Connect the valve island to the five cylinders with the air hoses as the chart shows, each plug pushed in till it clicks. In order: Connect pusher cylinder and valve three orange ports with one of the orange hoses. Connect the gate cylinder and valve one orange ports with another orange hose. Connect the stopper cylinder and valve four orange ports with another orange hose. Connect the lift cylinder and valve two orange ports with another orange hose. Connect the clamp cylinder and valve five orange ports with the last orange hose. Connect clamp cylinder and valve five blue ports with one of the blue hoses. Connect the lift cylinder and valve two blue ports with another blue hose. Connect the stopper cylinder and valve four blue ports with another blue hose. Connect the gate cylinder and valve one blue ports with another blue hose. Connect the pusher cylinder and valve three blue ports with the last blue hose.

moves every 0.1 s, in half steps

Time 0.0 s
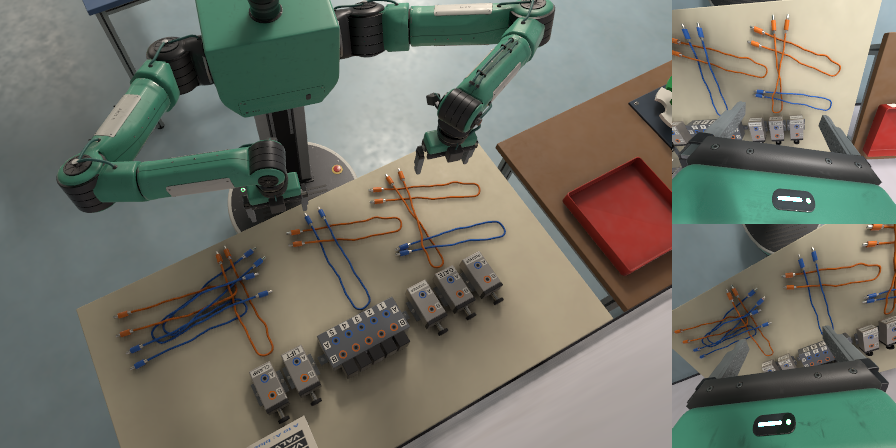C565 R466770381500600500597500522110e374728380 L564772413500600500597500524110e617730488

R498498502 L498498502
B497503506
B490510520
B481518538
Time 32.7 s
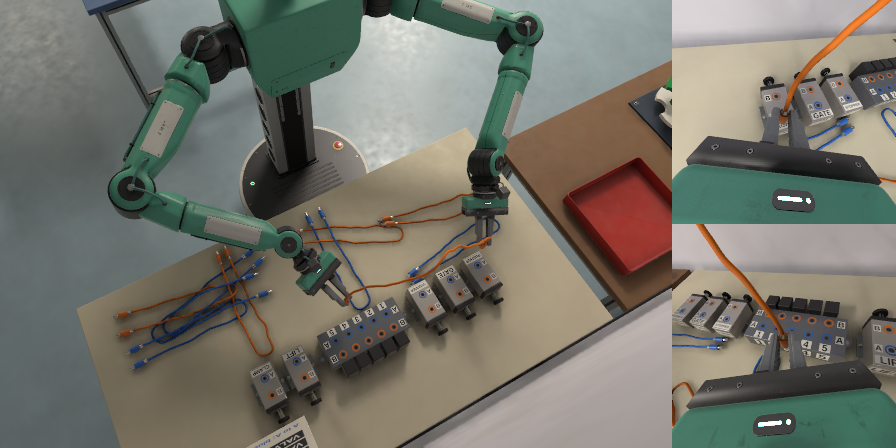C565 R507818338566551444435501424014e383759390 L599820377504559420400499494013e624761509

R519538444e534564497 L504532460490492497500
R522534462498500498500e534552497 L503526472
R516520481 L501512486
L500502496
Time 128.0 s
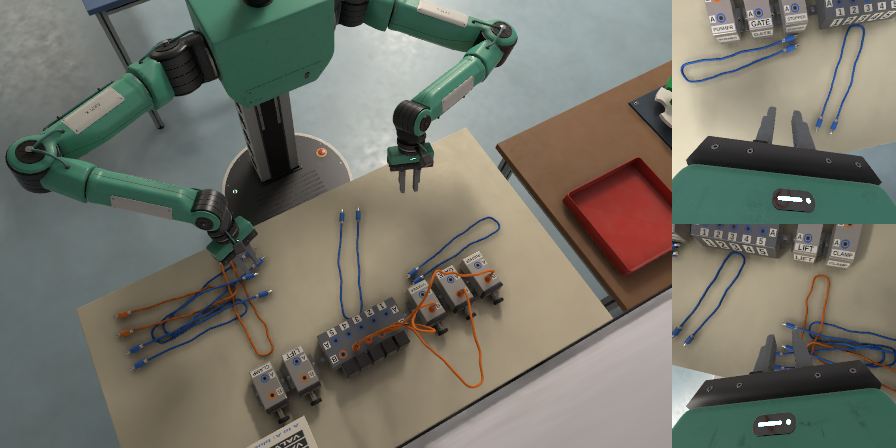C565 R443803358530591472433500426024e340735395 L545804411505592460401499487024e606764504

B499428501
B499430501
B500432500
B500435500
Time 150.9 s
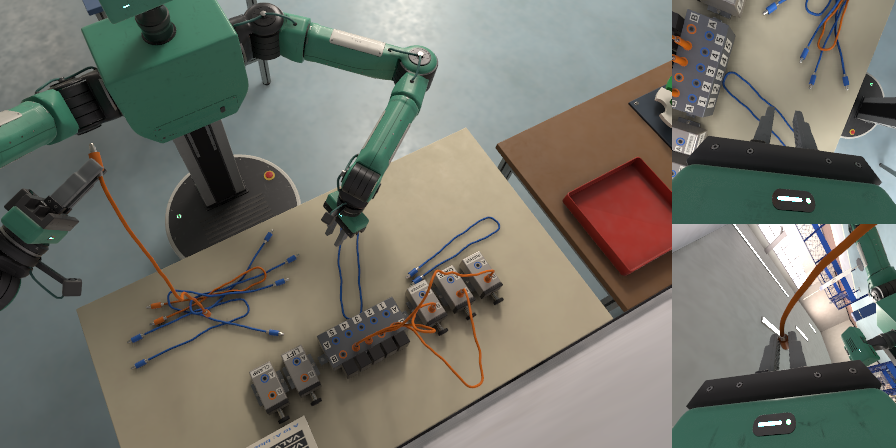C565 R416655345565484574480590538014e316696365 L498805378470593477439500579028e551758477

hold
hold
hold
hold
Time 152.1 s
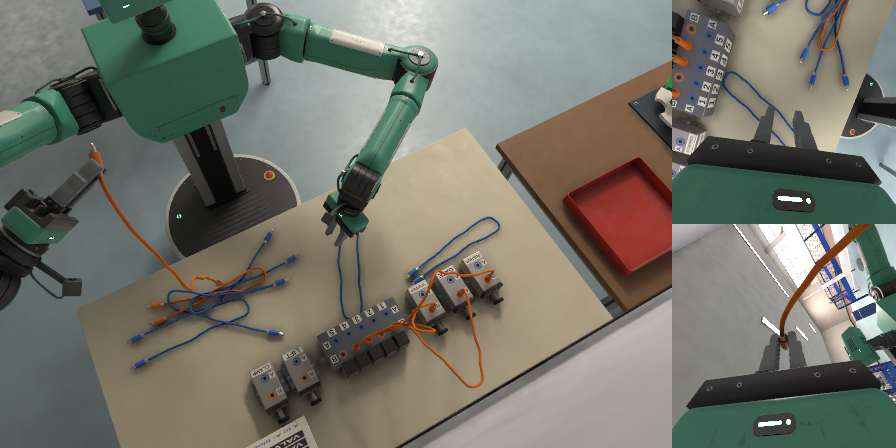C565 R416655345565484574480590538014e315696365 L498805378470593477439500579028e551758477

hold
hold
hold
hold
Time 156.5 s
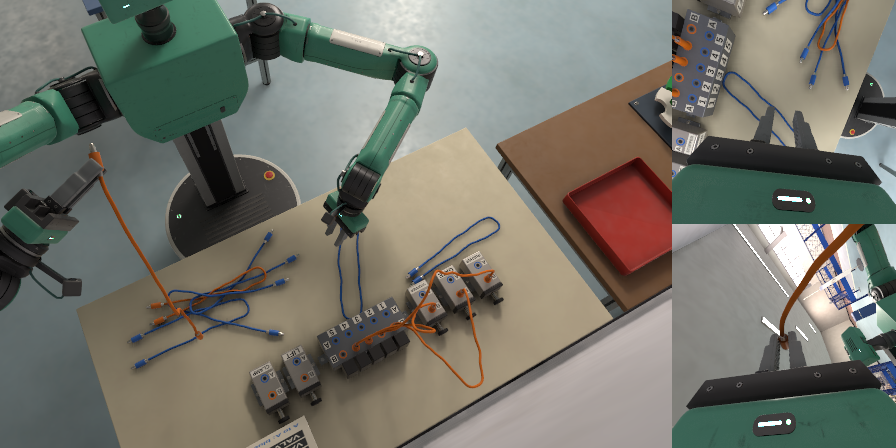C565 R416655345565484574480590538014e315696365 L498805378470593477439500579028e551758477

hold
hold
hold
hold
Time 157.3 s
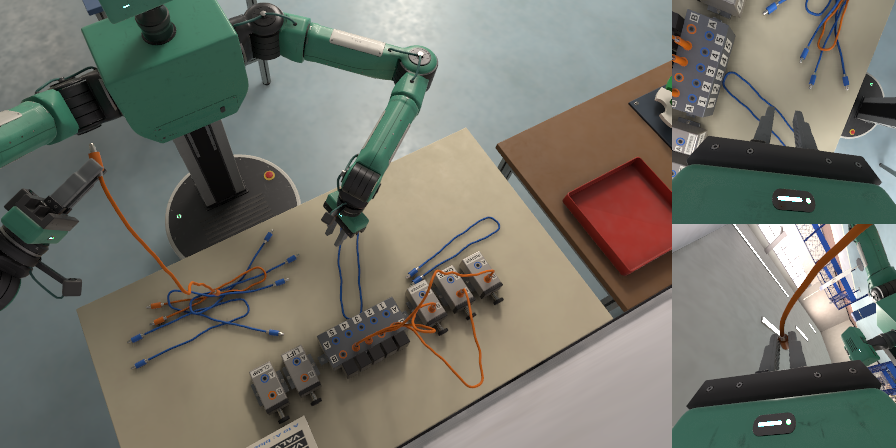C565 R416655345565484574480590538014e315696365 L498805378470593477439500579028e551758477

hold
hold
hold
hold
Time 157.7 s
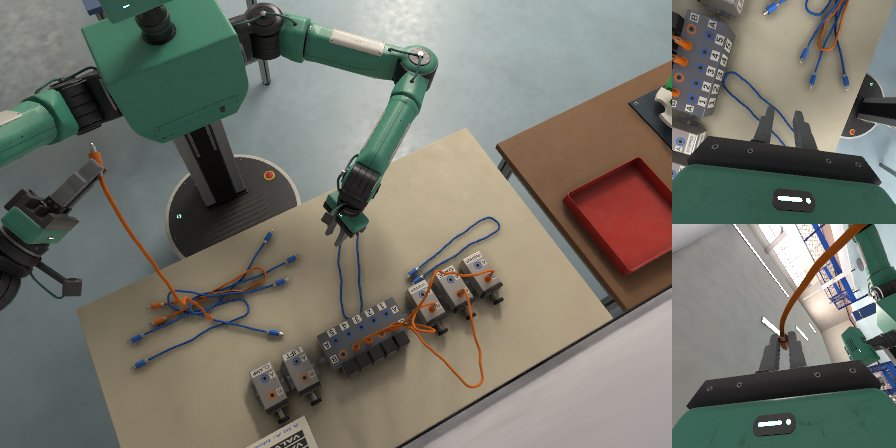C565 R416655345565484574480590538014e315696365 L498805378470593477439500579028e551758477

hold
hold
hold
hold
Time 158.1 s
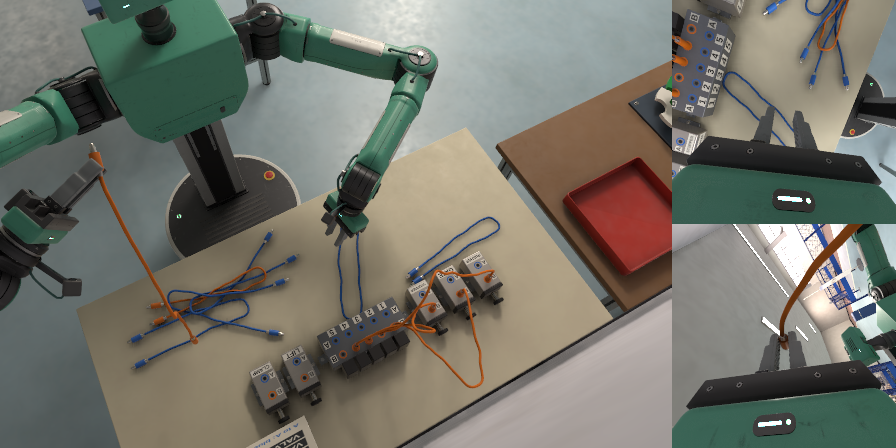C565 R416655345565484574480590538014e315696365 L498805378470593477439500579028e551758477

hold
hold
hold
hold
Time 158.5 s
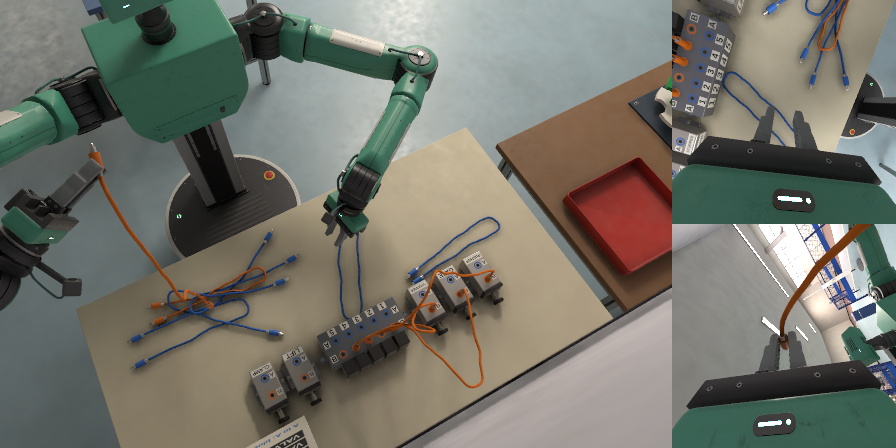C565 R416655345565484574480590538014e315696365 L498805378470593477439500579028e551758477

hold
hold
hold
hold
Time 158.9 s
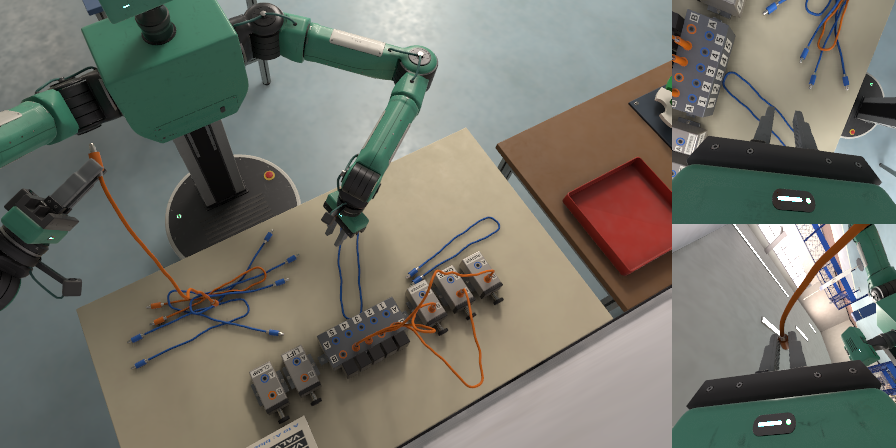C565 R416655345565484574480590538014e315696365 L498805378470593477439500579028e551758477

hold
hold
hold
hold
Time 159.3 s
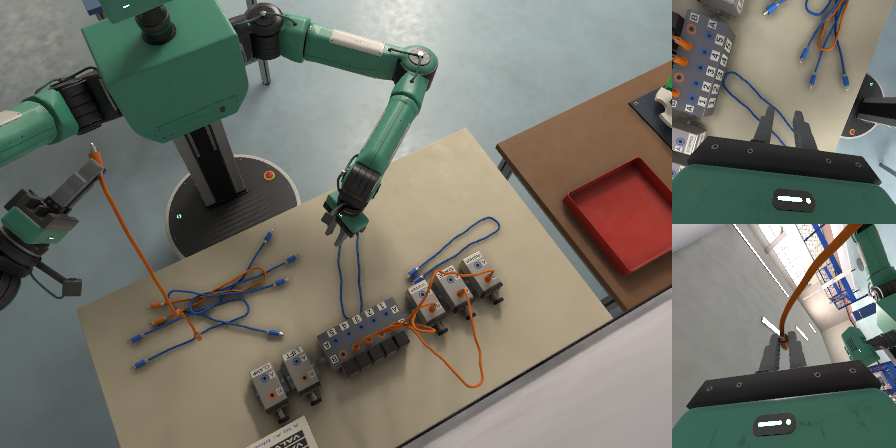C565 R416655345565484574480590538014e315696365 L498805378470593477439500579028e551758477

hold
hold
hold
hold
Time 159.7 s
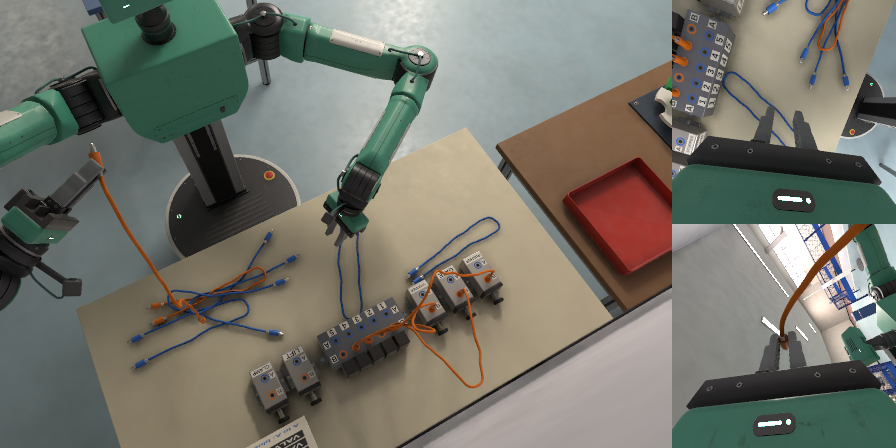C565 R416655345565484574480590538014e315696365 L498805378470593477439500579028e551758477

hold
hold
hold
hold
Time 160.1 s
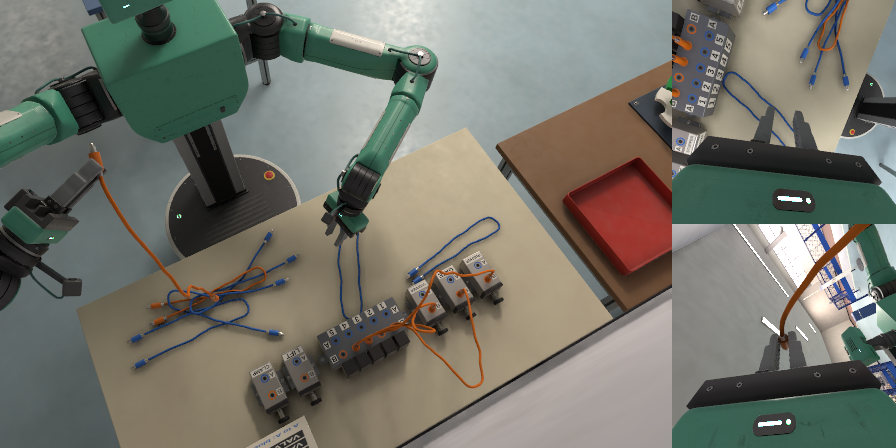C565 R416655345565484574480590538014e315696365 L498805378470593477439500579028e551758477

hold
hold
hold
hold
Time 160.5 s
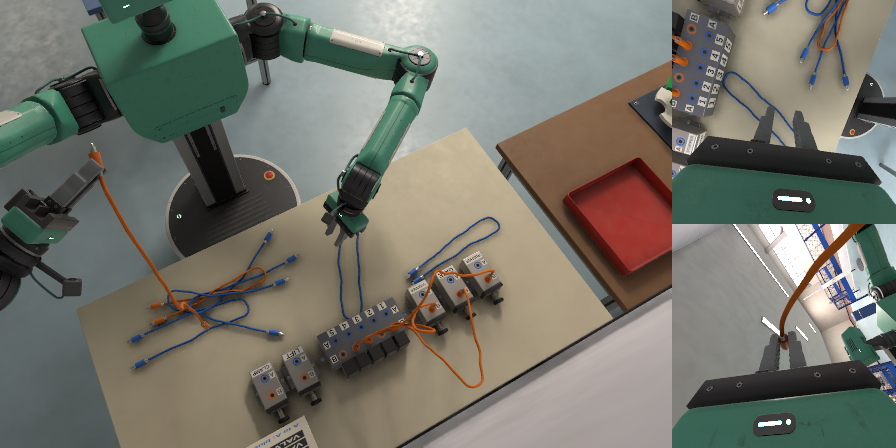C565 R416655345565484574480590538014e315696365 L498805378470593477439500579028e551758477

hold
hold
hold
hold
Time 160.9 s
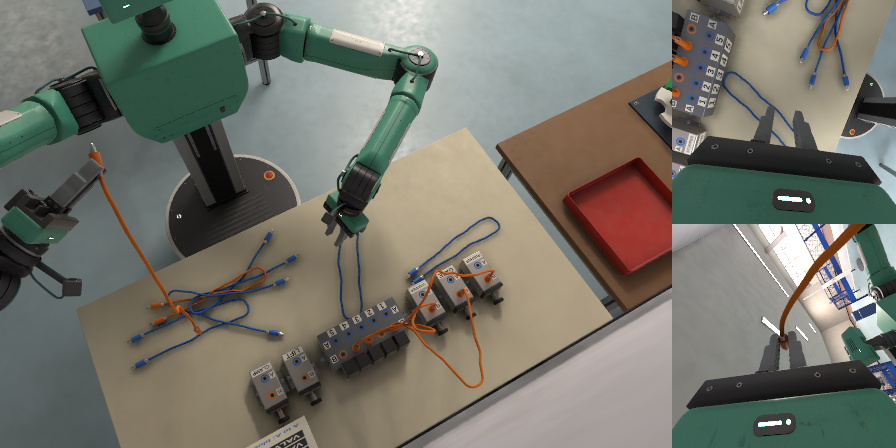C565 R416655345565484574480590538014e315696365 L498805378470593477439500579028e551758477

hold
hold
hold
hold
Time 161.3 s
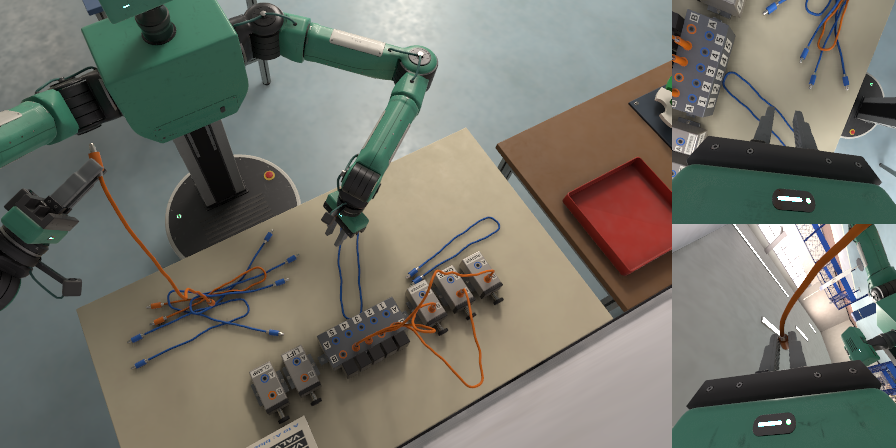C565 R416655345565484574480590538014e315696365 L498805378470593477439500579028e551758477

hold
hold
hold
hold
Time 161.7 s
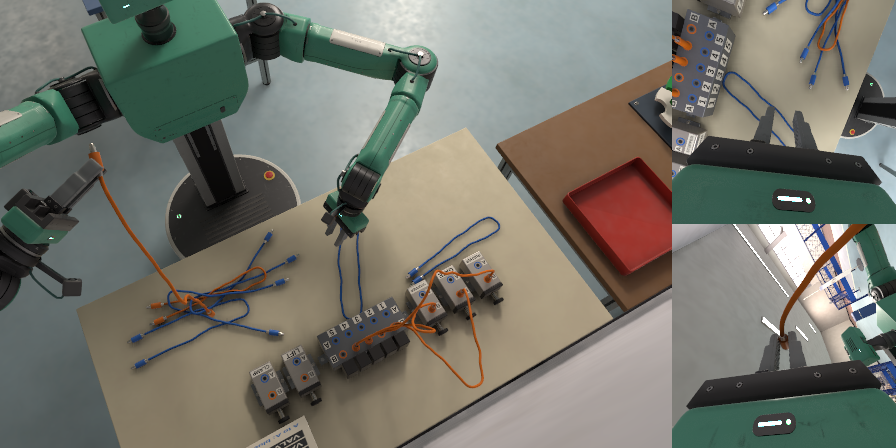C565 R416655345565484574480590538014e315696365 L498805378470593477439500579028e551758477

hold
hold
hold
hold
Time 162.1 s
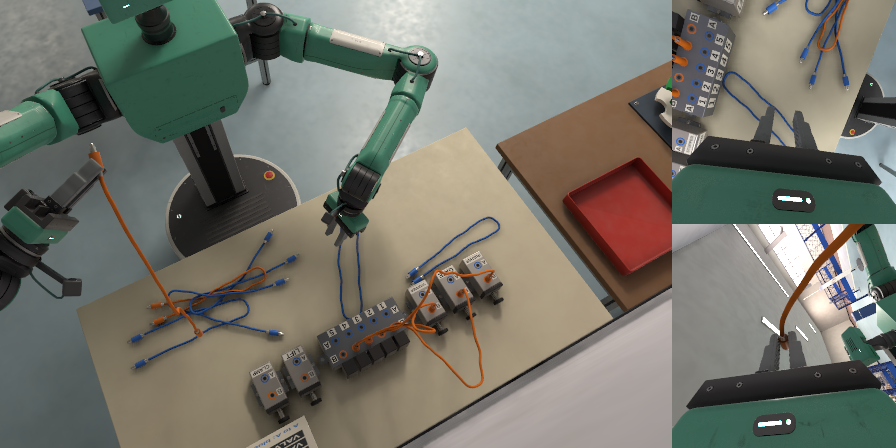C565 R416655345565484574480590538014e315696365 L498805378470593477439500579028e551758477

hold
hold
hold
hold
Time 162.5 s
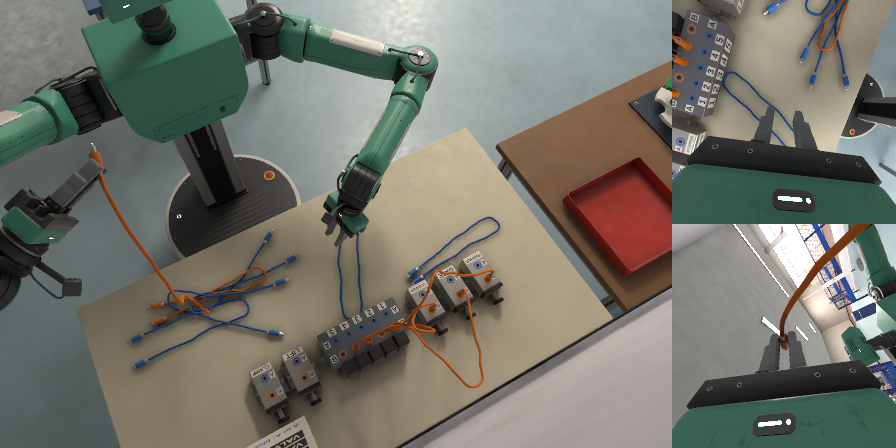C565 R416655345565484574480590538014e315696365 L498805378470593477439500579028e551758477

hold
hold
hold
hold
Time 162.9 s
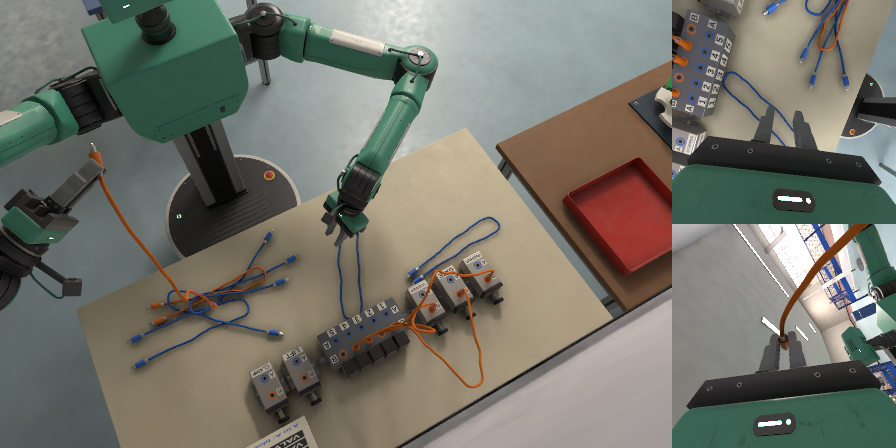C565 R416655345565484574480590538014e315696365 L498805378470593477439500579028e551758477

hold
hold
hold
hold
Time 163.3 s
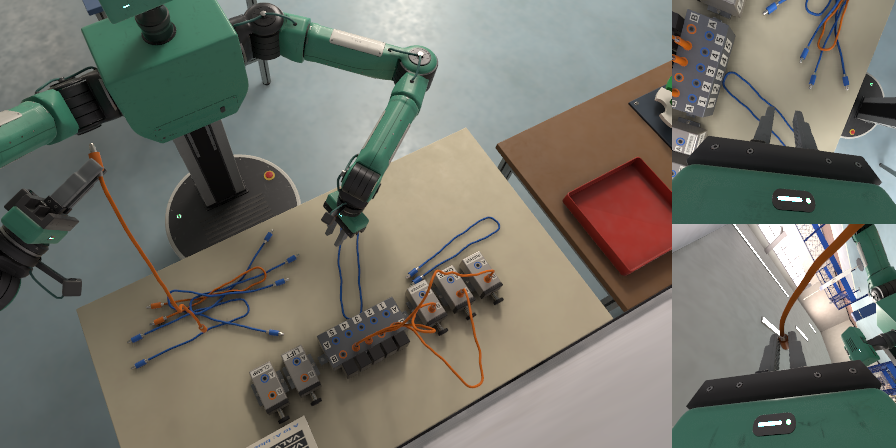C565 R416655345565484574480590538014e315696365 L498805378470593477439500579028e551758477

hold
hold
hold
hold
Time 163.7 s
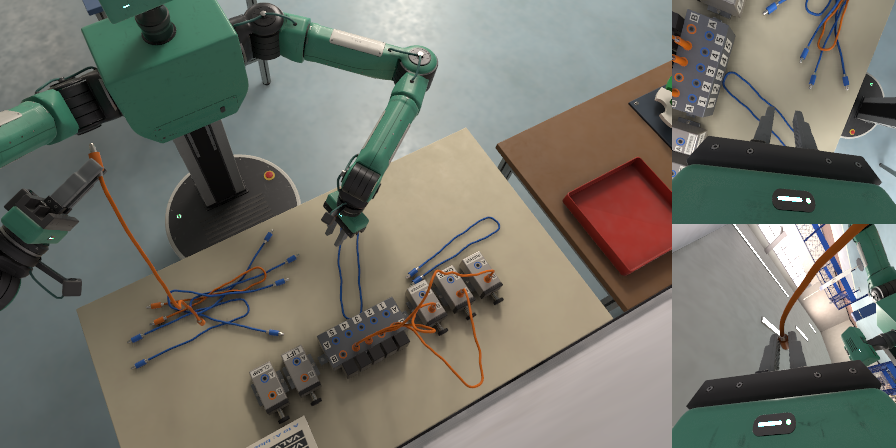C565 R416655345565484574480590538014e315696365 L498805378470593477439500579028e551758477

hold
hold
hold
hold
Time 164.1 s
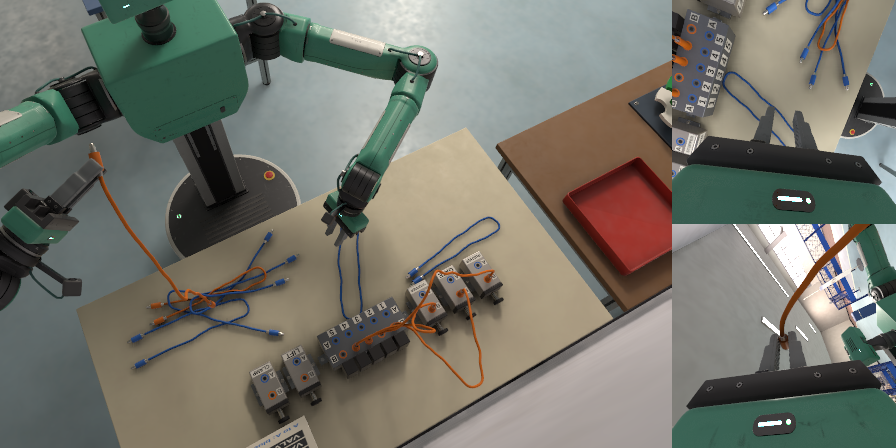C565 R416655345565484574480590538014e315696365 L498805378470593477439500579028e551758477

hold
hold
hold
hold
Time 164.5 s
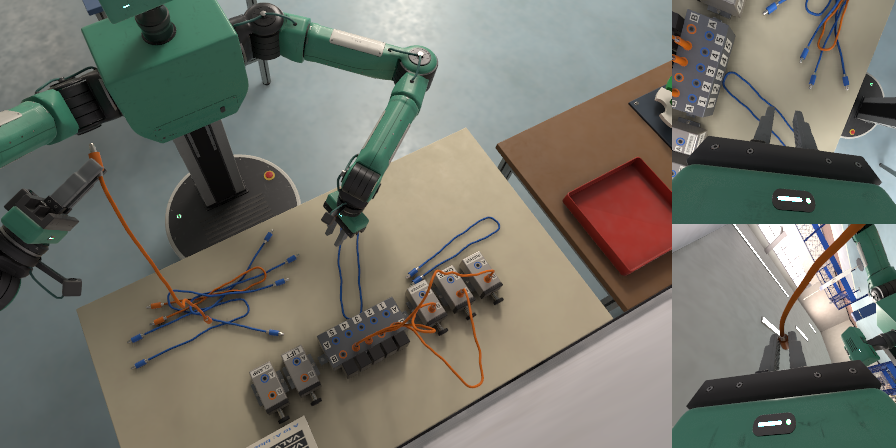C565 R416655345565484574480590538014e315696365 L498805378470593477439500579028e551758477

hold
hold
hold
hold
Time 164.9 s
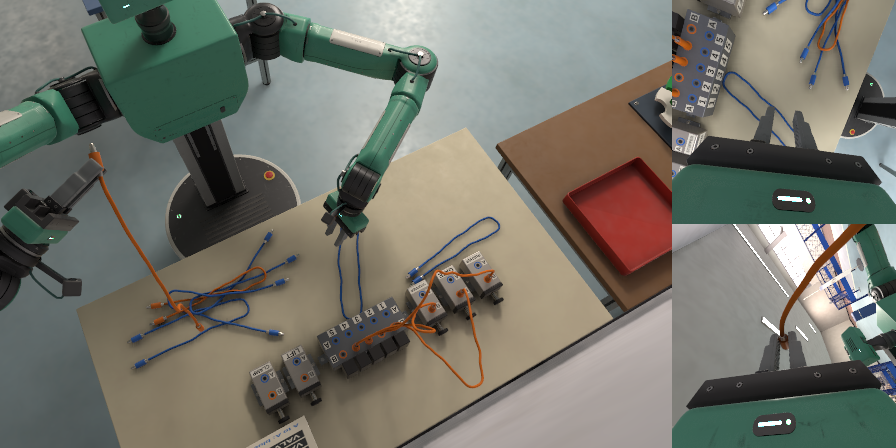C565 R416655345565484574480590538014e315696365 L498805378470593477439500579028e551758477

hold
hold
hold
hold
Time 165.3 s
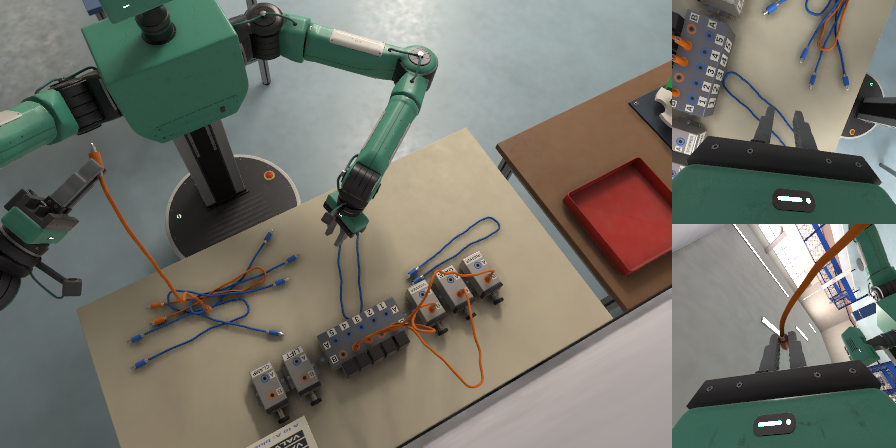C565 R416655345565484574480590538014e315696365 L498805378470593477439500579028e551758477

hold
hold
hold
hold
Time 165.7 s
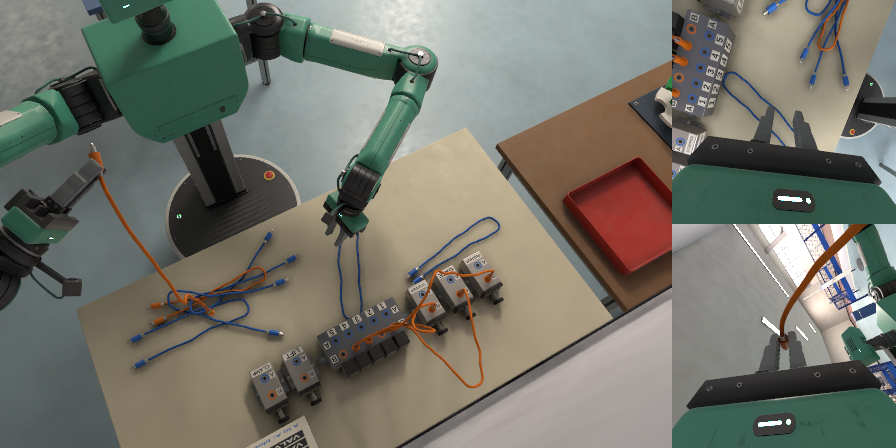C565 R416655345565484574480590538014e315696365 L498805378470593477439500579028e551758477

R513494511 L526498500
R528492521 L550498499
R547492533 L560498502
R559496538 L554498503
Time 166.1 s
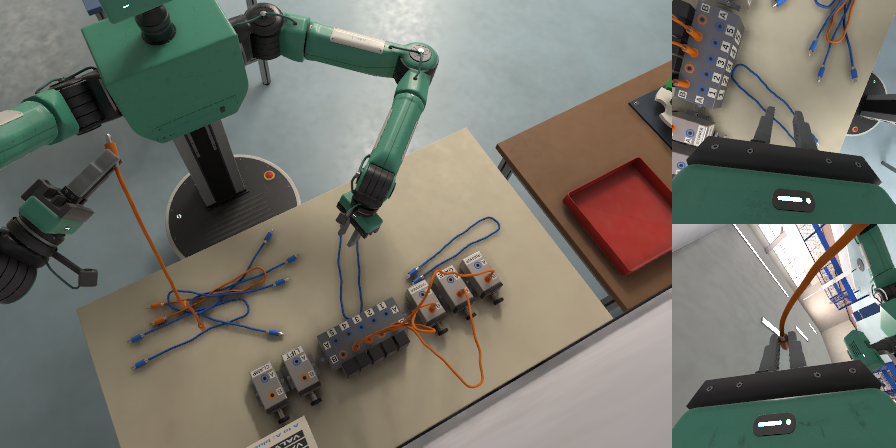C565 R423654349565484574480590538014e318695365 L508805378470592477439500579028e551758480

R564498542e536486499 L534498501
R566498544e538484502
R568498546e544484500
R572500547e546486500 L498498502
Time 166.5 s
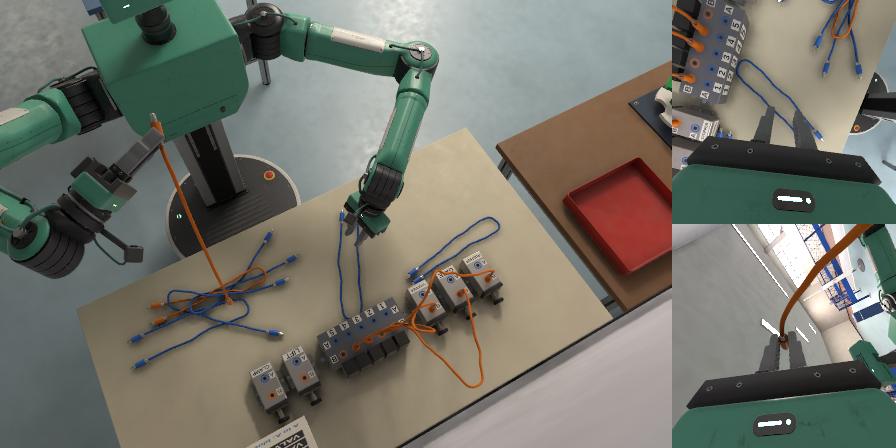C565 R438654358565484574479590538014e325692365 L510805378470592477439500579028e552758481

R574500547e550488499
R576506549e552492499
R576520547e549498496 Le499494494
R572536545e547504492
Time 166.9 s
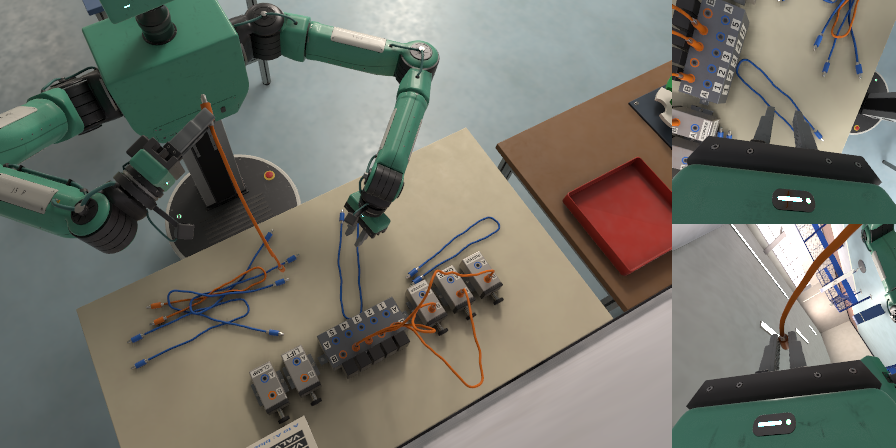C565 R455657368565484574480590538014e335689365 L511805378470593477439500579028e552758481

R566554542e541510488
R561570540e538518483
R549582533e530528479
R530594521e518536476
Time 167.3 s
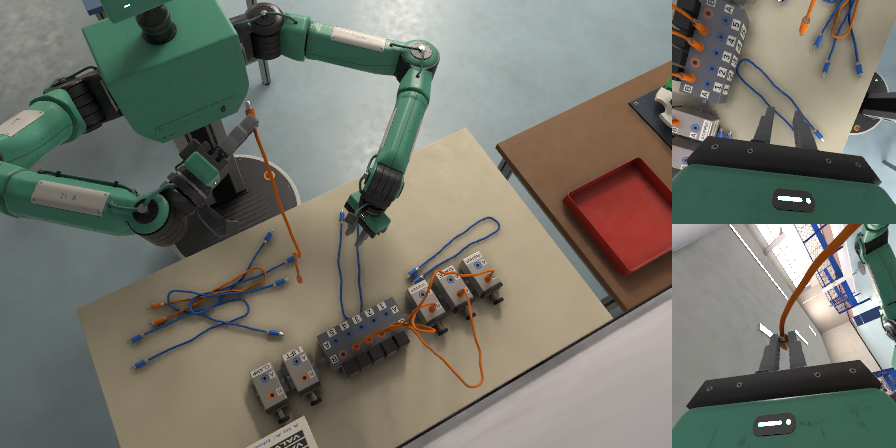C565 R468673376565484574480590538014e342693362 L511805378470592477439500579028e552757481

R496604498e493546471
R462610476496498500500e473550471
R432618457490492501500e462550474
R414624450480486504500e462546478
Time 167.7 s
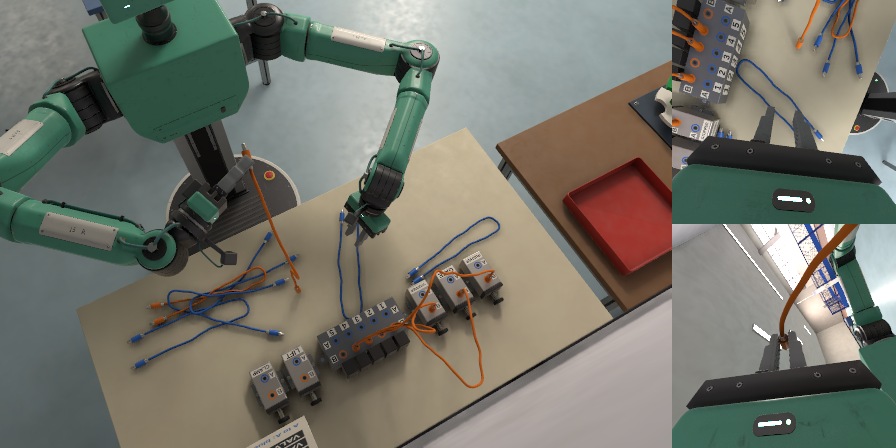C565 R459697369563487576478592533014e336702357 L511805378470592477439500579028e552758481

R403630443469480507500e471538483 L498498502
R395634438461474508500e483532486
R390634434453468510500e493526489
R388632431447464511500e505520490
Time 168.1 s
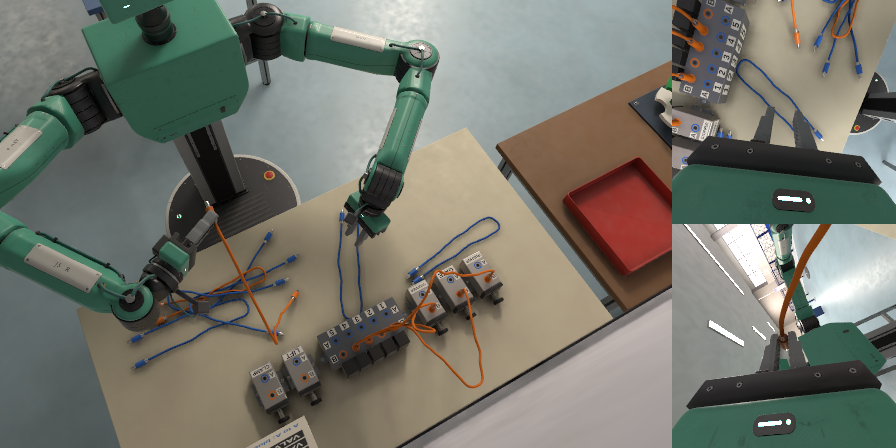C565 R438726355548514587470595501014e330709354 L511805378470592477439500579028e552758481

R386626431445462513500e511514493
R388620431443462513500e507520491
R396608434445462513500e505526488
R403598437447464513500e503518492
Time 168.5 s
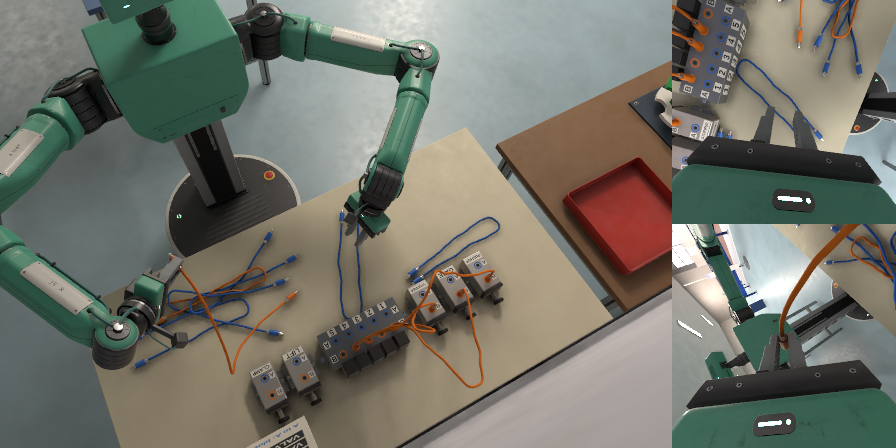C565 R416751340522551583469584456014e329714352 L511805378470592477439500579028e552757481

R417582444453470512500e500506498
R432566452459474508500e502500500
R451544465469480505500e504496500
R468526477480488504500e502498500
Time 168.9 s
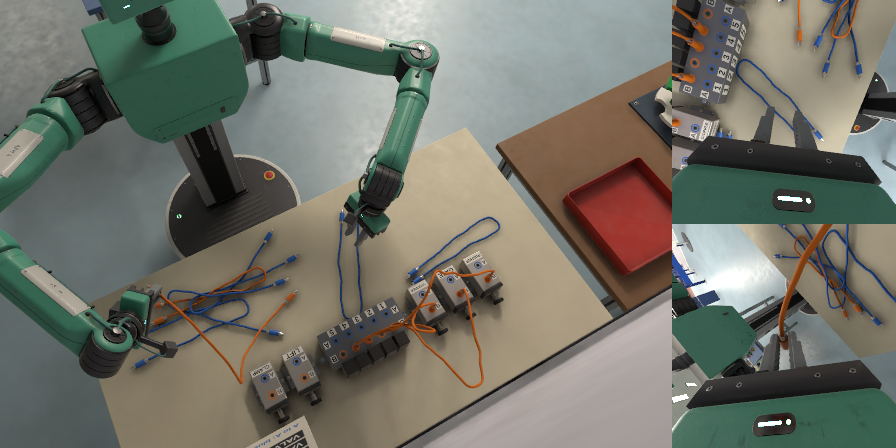C565 R403763331507572570474569432014e327714352 L511805378470593477439500579028e552758481

R483510488490494503500
R494502497
hold
hold
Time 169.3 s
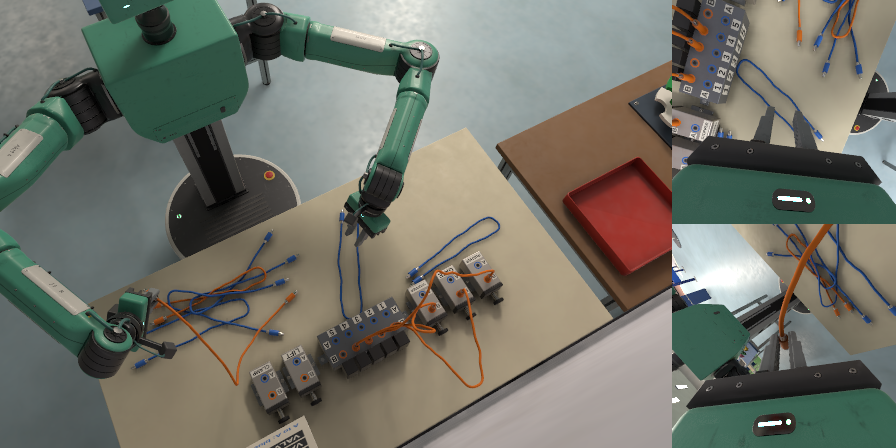C565 R402765330505573568474566430014e327714353 L511805378470593477439500579028e552757481

hold
hold
L498498502
R498496502
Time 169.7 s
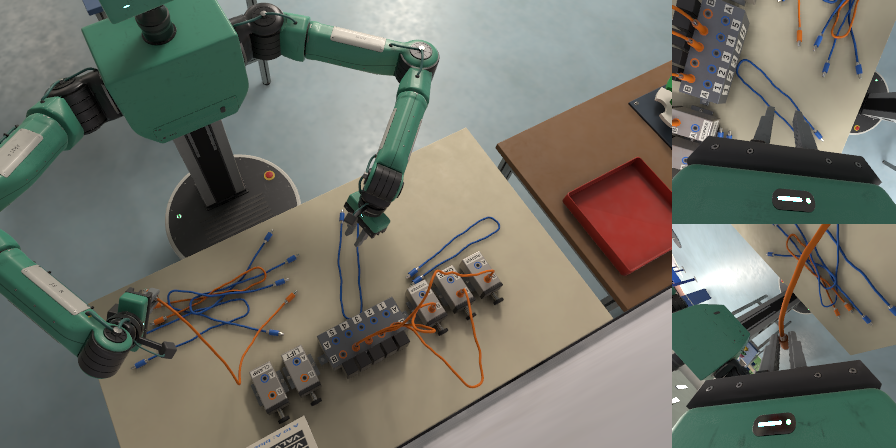C565 R402764330505573568474566430014e327714353 L510805378470593477439500579028e552757481

L498498502
hold
hold
hold
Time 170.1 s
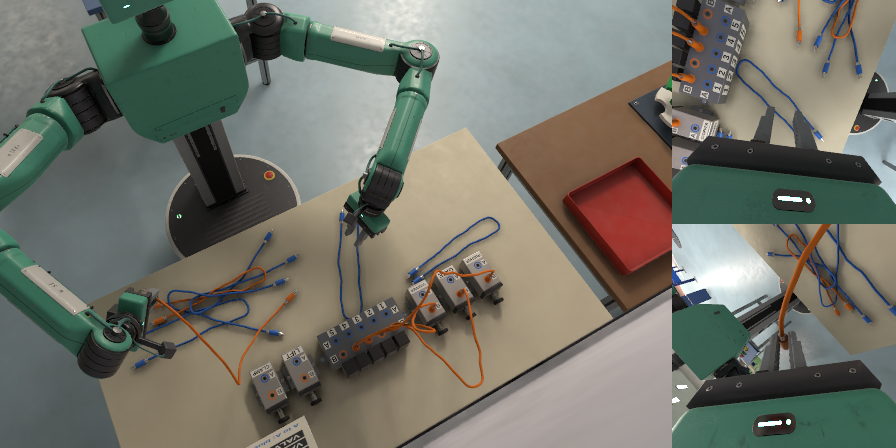C565 R402764330505573568474566430014e327714353 L510805378470593477439500579028e552757481

hold
hold
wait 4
L479502488502500496496
L456508474507498493500
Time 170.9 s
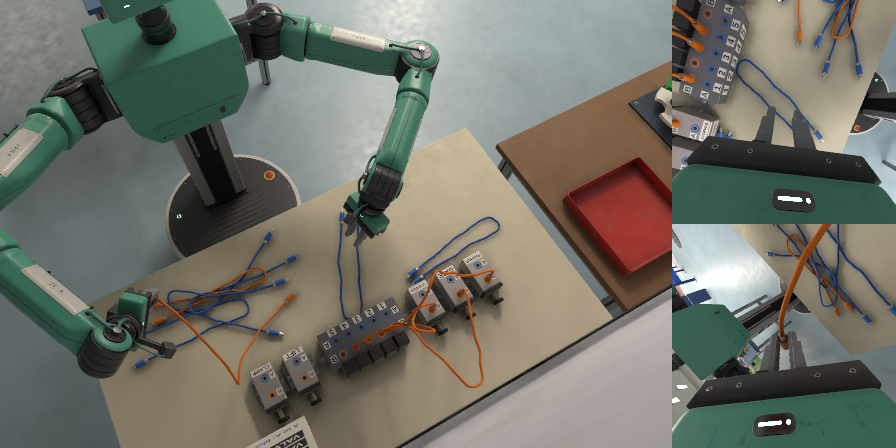C565 R402764330505573568474566430014e327714353 L509805377471593477439500579024e551757479

L432516457513496485500
L418522448518494476500
L409526443525494466500
L407530445532492459500
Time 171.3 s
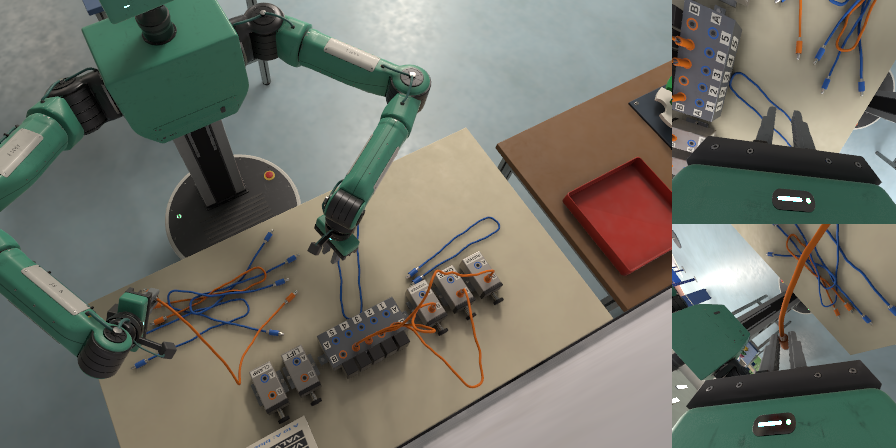C565 R402764330505573568474566430014e327714353 L493810366487599490436499577024e542756455

L410536447536490455500
L416540452538490453500
L422548455540490454500
L427554459540490456500
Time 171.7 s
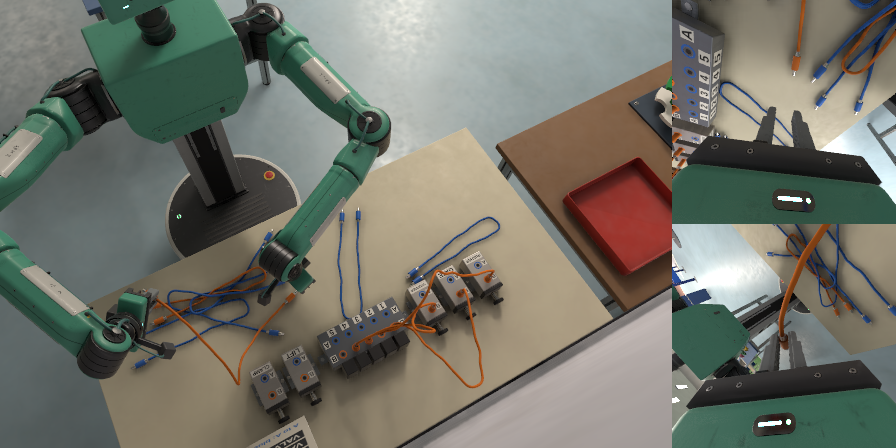C565 R402764330505573568475566430014e327713353 L475819355519596519431499572024e515754423

L443562469534492463500
L458564480524494474500
L479558492513496485500
L492548499
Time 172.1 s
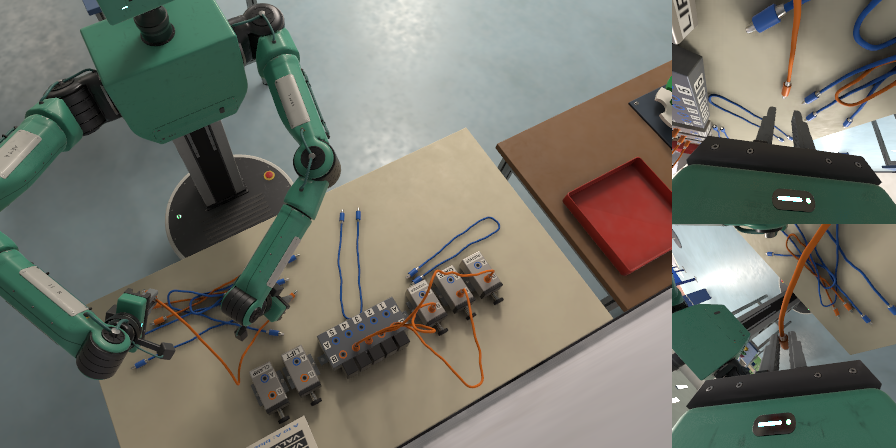C565 R402764330505573568475567430014e327713353 L465832350536585539427500568024e487762409

L500528502
hold
hold
hold
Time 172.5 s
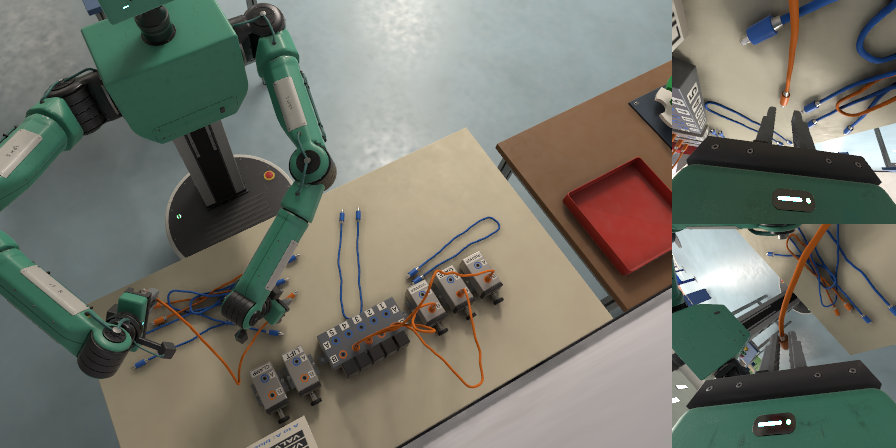C565 R402764330505573568475566430014e327713353 L465836350536585539427500568024e486764409

hold
hold
L504498504
hold
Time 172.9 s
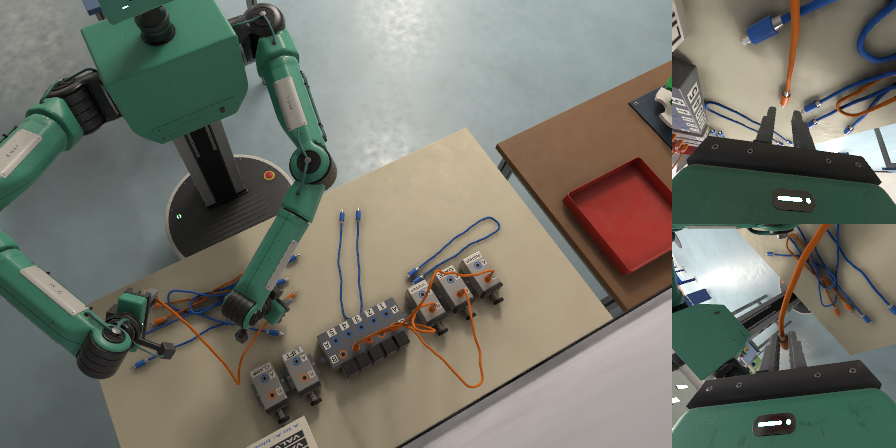C565 R402764330505573568474567430014e327713353 L465836350536585539427500568024e486764409

hold
L502498502
hold
L502500504
L503506506
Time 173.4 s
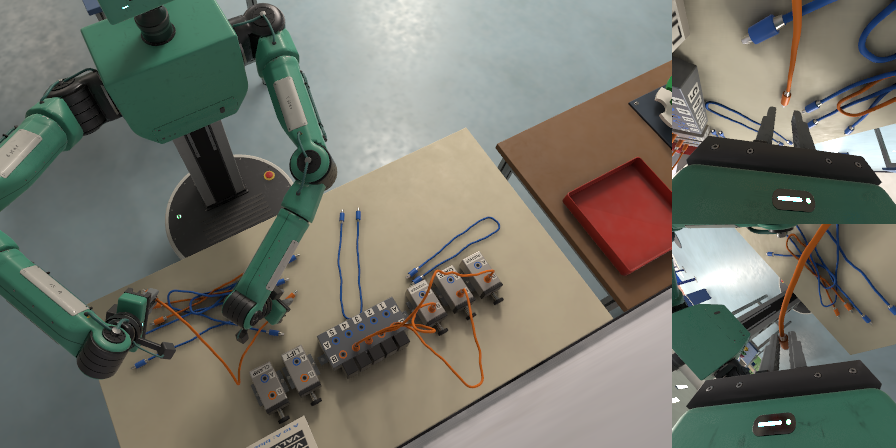C565 R402764330505573568474567430014e327713353 L465836350536585539427500568024e486764409

L505514509
L505524511500502500500
L505530511
L505532509
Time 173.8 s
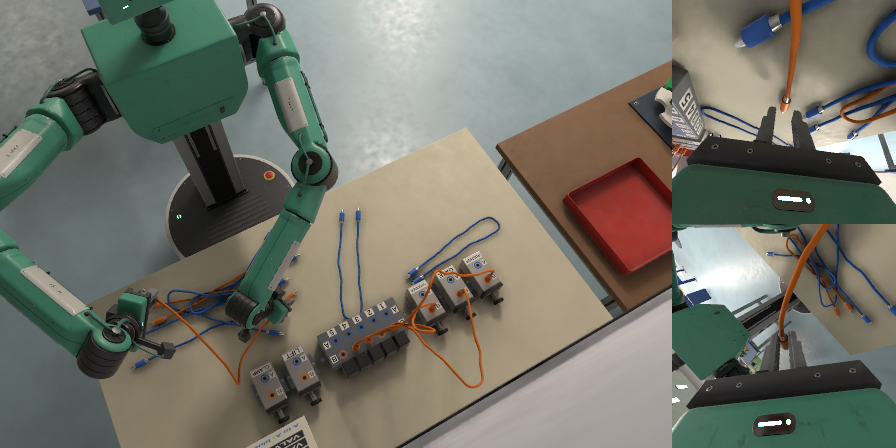C565 R402764330505573568474566430014e327713353 L466841351537585538428500569024e487767409

L503528506
L501522506
L502516504
L502508504
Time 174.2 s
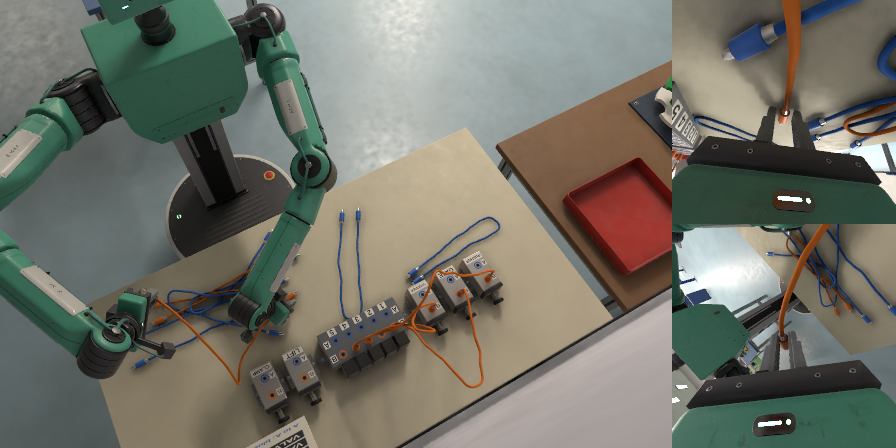C565 R402764330505573568475567430014e327713353 L467847351537585539428500569024e486770410

hold
hold
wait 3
L502500502500500500476
hold
